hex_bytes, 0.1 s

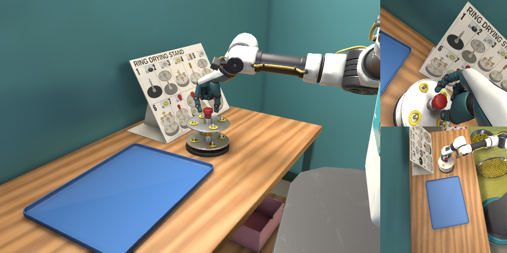R 56 366 997, -1 100 0, -76 -1 65, 13, tips 0 28 125, 32 67 126, 6 45 69, -10 41 62, -22 41 55. Base. Camera 502, 0 39 92, 100 0 0

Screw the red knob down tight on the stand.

800800800800800800FEA82F82F7FA7E07CA7F4800800800800800800800800800800800800
